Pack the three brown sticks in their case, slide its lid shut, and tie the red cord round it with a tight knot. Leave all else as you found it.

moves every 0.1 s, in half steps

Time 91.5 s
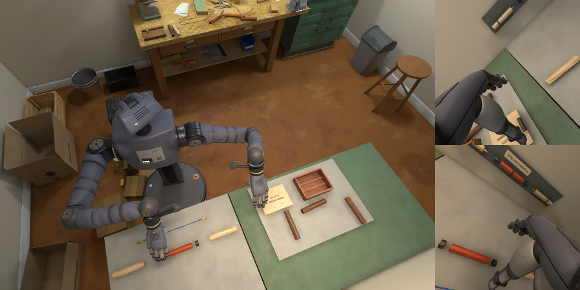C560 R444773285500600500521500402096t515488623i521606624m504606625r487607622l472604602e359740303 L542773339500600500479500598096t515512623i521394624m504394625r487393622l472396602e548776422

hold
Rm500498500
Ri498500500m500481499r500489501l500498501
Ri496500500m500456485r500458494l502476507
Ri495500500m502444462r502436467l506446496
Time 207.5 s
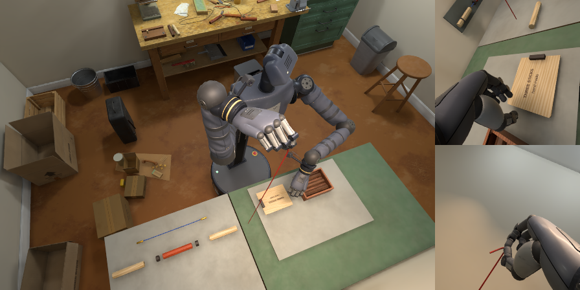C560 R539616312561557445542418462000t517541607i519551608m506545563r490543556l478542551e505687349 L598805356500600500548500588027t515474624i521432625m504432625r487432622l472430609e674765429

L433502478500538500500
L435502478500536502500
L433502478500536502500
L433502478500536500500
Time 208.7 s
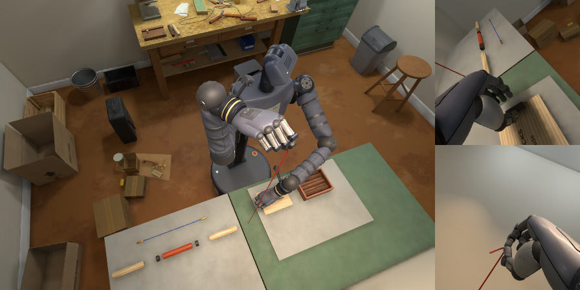C560 R539616312561557445542418462000t517541607i519551608m506545563r490543556l478542551e505687349 L562814344500600501594500535027t515474624i521432625m504432625r487432622l472430609e644767403

hold
hold
L500500500
hold
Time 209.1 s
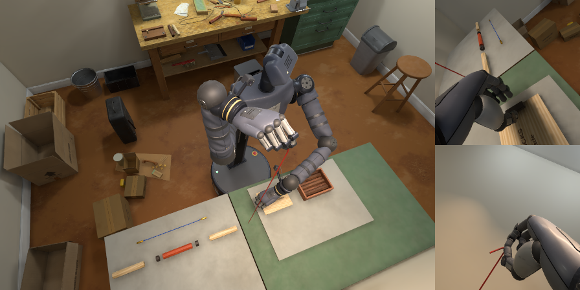C560 R540616312561557445542418462000t517541607i519551608m506545563r490543556l478542551e505687349 L562814344500600500594500535027t515474624i521432625m504432625r487432622l472430609e644767403

hold
L500520500e498502500
L500538500
L502538500
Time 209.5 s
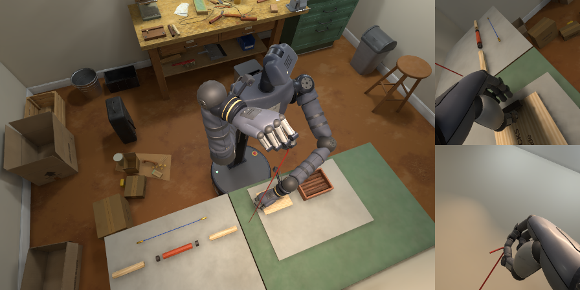C560 R540616312561557445542418462000t517541607i519551608m506545563r490543556l478542551e505687349 L562819344500600500594500535027t515474624i521432625m504432625r487432622l472430609e643768404

L500528500
L500514502
L500504502
hold
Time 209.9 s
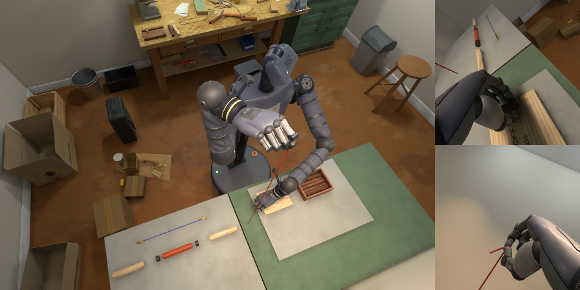C560 R539616312561557445542418462000t517541607i519551608m506545563r490543556l478542551e505687349 L562822344500600500594500535027t515474624i521432625m504432625r487432622l472430609e643770405

L500500500t500496500i500504500m500504500r500505500l500504500
Li500505500m500505500l500505500
Lt500496500i500505500m500505500r500505500l500505500
Lt500496500i500505500m500505500r500506500l500505500
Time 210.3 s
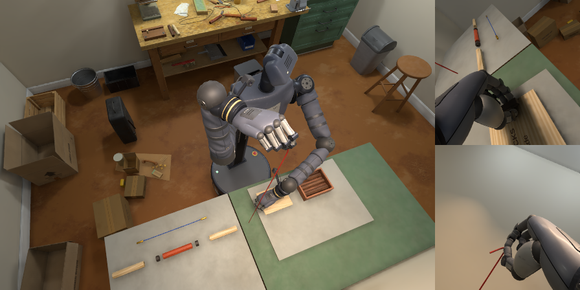C560 R539616312561557445542418462000t517541607i519551608m506545563r490543556l478542551e505687349 L562822344500600500594500535018t515470624i521437625m504437625r487437622l472435609e643770405

Li500505500m500505500r500505500l500505500
Lt499497500i500505500m500505500r500506500l500505500
Lt499496500i500505500m500505500l500504500
Lt500493498i500503499m500502499r500505500l500505500
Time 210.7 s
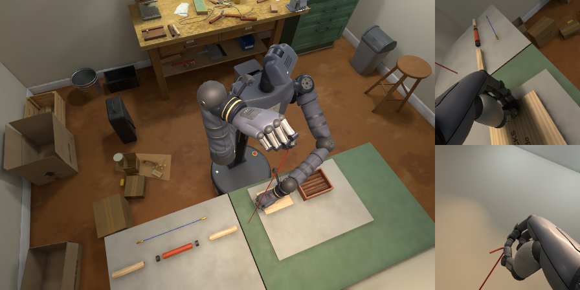C560 R539616312561557445542418462000t517541607i519551608m506545563r490543556l478542551e505687349 L562822344500600500594500535012t515468625i521442626m504442626r487442622l472441609e643770405

Lt502479492i499509496m500504497r501503499
Lt504467484i499515492m501507495r501505498
Lt504466483i499518492m501509496r501506497
Lt503467484i499521491m501510496l500502500
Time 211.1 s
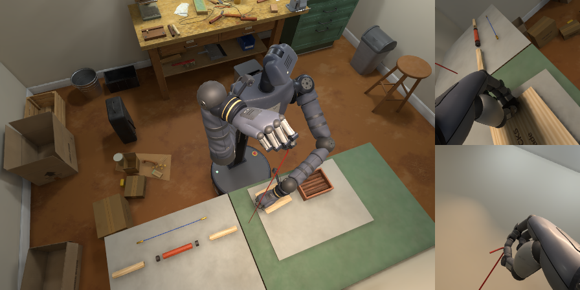C560 R539616312561557445542418462000t517541607i519551608m506545563r490543556l478542551e505687349 L562822344500600500594500535008t517464623i521441625m504442625r487444622l472444609e643770405

Lr501504498
hold
Li496520491
Lt501469485i496519492m500508496r500503499
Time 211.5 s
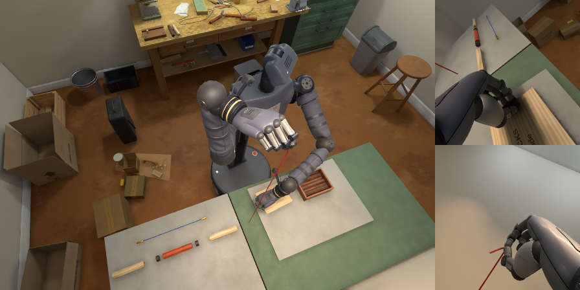C560 R539616312561557445542418462000t517541607i519551608m506545563r490543556l478542551e505687349 L562822344500600500594500535008t517465624i524442625m504443625r488444621l472445609e643770405

L500492500t501470486i496518492
L504462500t501471487i498518493
L514434502t501472488m500507497
L538434505
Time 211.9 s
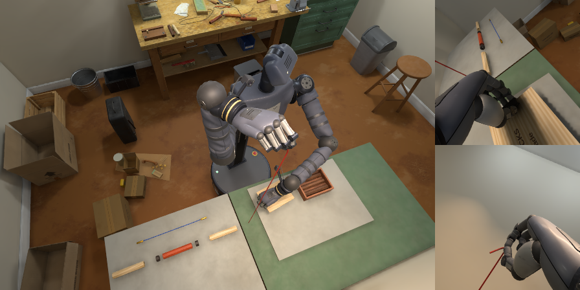C560 R539616312561557445542418462000t517541607i519551608m506545563r490543556l478542551e505687349 L564813344500600500594501535008t517465624i522441626m504443625r487445621l472445609e645767404

L554454508t500473488
L538476507
Lt500474489i498516493m501506497
Lt500475489
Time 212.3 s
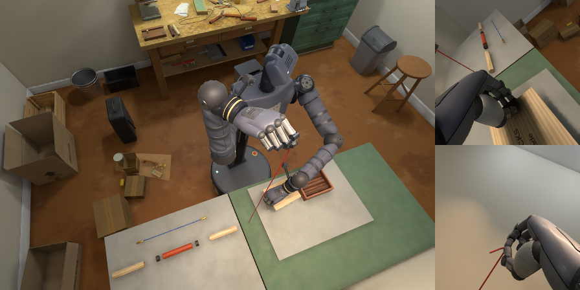C560 R540616312561557445542418462000t517541607i519551608m506545563r490543556l478542551e505687349 L571808345499600500594501535008t517465624i521441625m504443625r487445621l472445609e651764406

Lt500476490
Li499515494m500506498
Lt500473488i500517493m500506497
hold
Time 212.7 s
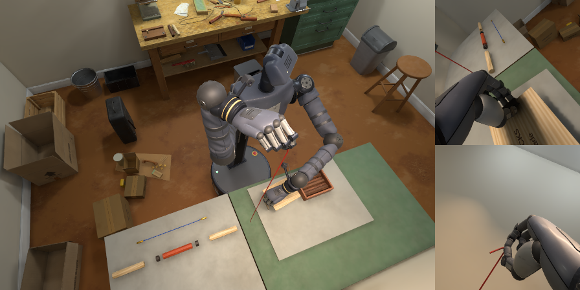C560 R540616312561557445542418462000t517541607i519551608m506545563r490543556l478542551e505687349 L570809345500600500594500535008t517465624i521441625m504443625r487445621l472445609e651764406

hold
hold
hold
hold
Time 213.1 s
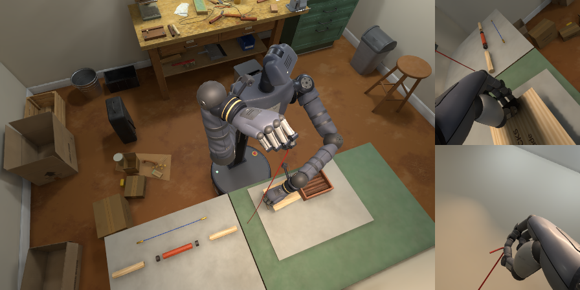C560 R539616312561557445542418462000t517541607i519551608m506545563r490543556l478542551e505687349 L570809345500600500594500535008t517465624i523442625m504443625r487444622l472445609e651764406

hold
hold
hold
hold
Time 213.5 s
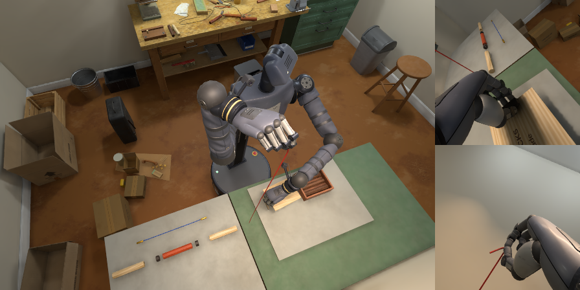C560 R540616312561557445542418462000t517541607i519551608m506545563r490543556l478542551e505687349 L570809345500600500594500535008t517465624i523442625m504443625r487444622l472445609e651764406

hold
hold
hold
hold
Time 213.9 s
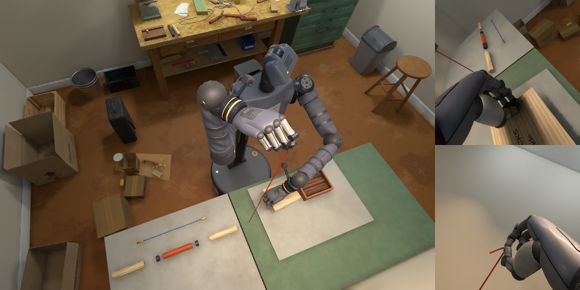C560 R540616312561557445542418462000t517541607i519551608m506545563r490543556l478542551e505687349 L570809345500600500594500535008t517465624i523442625m504443625r487444622l472445609e651764406

Lt499474488
hold
hold
Lt500472488
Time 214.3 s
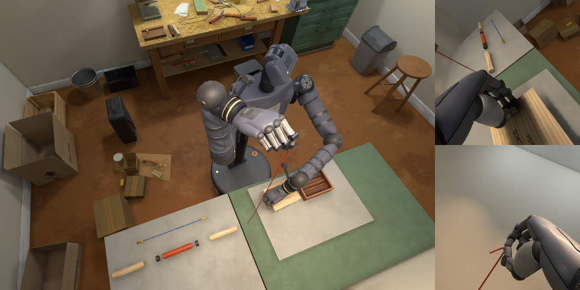C560 R539616312561557445542418462000t517541607i519551608m506545563r490543556l478542551e505687349 L570809345500600500594500535009t516466624i523442625m504443625r487444622l472445609e651764406

hold
hold
hold
hold
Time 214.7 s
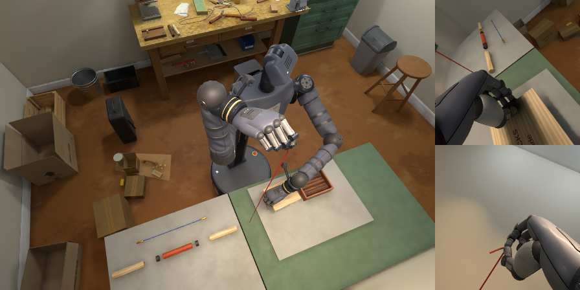C560 R539616312561557445542418462000t517541607i519551608m506545563r490543556l478542551e505687349 L570809345500600500594500535009t516466624i523442625m504443625r487444622l472445609e651764406

L508500514498512498500
L515500527498522496500
L519502531498524498500
L523502529496522498500
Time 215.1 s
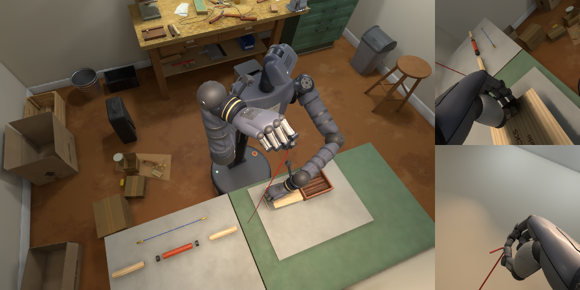C560 R539616312561557445542418462000t517541607i519551608m506545563r490543556l478542551e505687349 L574809350501600498598500521009t516466624i523442625m504443625r487444622l472445609e653764408

L525502523498514498500
L525504515e520496513
L514508508e512498508
L506512502e504502504
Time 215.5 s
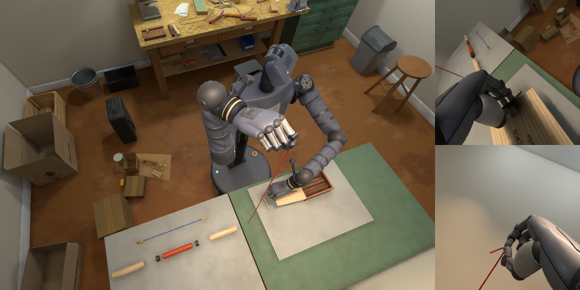C560 R540616312561557445542418462000t517541607i519551608m506545563r490543556l478542551e505687349 L578810353501600497599499517009t516466624i523442625m504443625r487444622l472445609e658764411

L500514500
L498512500
L498508504
L498502508
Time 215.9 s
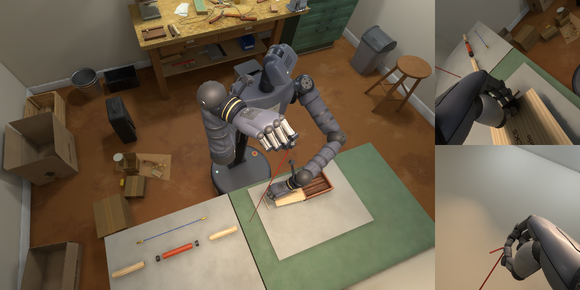C560 R539616312561557445542418462000t517541607i519551608m506545563r490543556l478542551e505687349 L578813354501600497599499517009t516466624i523442625m504443625r487444622l472445609e657765411

L496500510
L496500508502500500500
L502498498506496502500
L506498490510494504500i497517493m501506498r501505498
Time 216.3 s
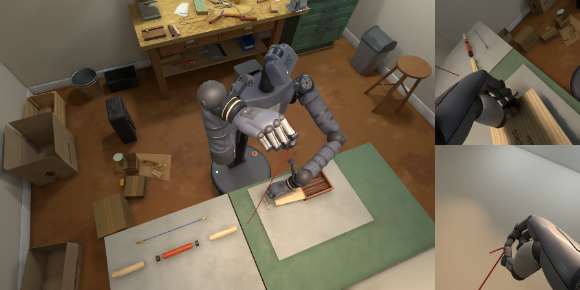C560 R539616312561557445542418462000t517541607i519551608m506545563r490543556l478542551e505687349 L577812354501600500598499518009t516466624i523442625m504443625r487444622l472445609e657766411

L508498488508492502500
L506498492502492500500
L508498492500494500500
L508500494500494500500
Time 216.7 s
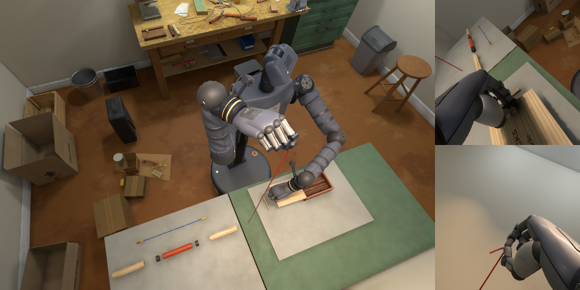C560 R539616312561557445542418462000t517541607i519551608m506545563r490543556l478542551e505687349 L579812352500600503597500523009t515466624i520442625m505443625r488444622l472445609e657765411

L508500494500494500500
L508500496500494498500
L514500500498496496500
L522500507498498494500
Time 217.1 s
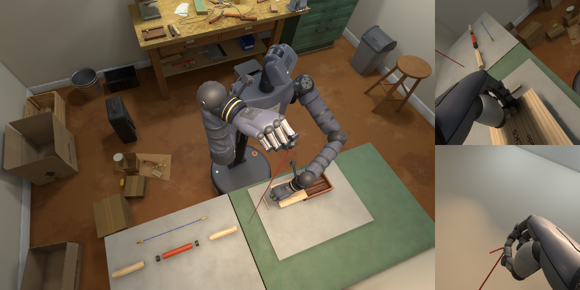C560 R539616312561557445542418462000t517541607i519551608m506545563r490543556l478542551e505687349 L581813351501600502596498527009t515466624i520442625m505443625r488444621l472445609e658765412

L537500515498500496500
L545500518498500498500
L549500520t502473488i500516493r500503499
L547500518500500498500
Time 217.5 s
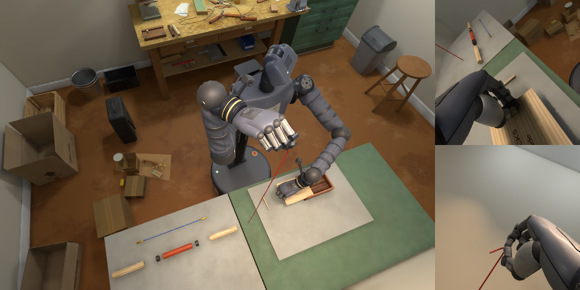C560 R539616312561557445542418462000t517541607i519551608m506545563r490543556l478542551e505687349 L591813355503600500596497527009t515465624i520442625m505442625r487444622l472445609e664765417

L530500511
hold
Lr501504498
hold
